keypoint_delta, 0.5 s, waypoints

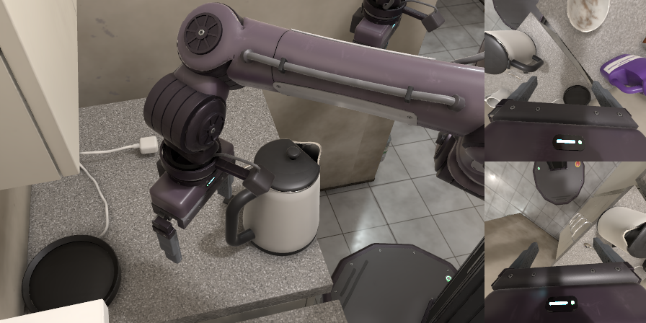R 235 598 704, 0 100 0, -53 0 -85, 110. L -59 560 348, 0 100 0, -53 0 -85, 110. Camera 865, 0 78 63, 100 0 0

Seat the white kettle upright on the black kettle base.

R500501500 L507502499480497508495503498
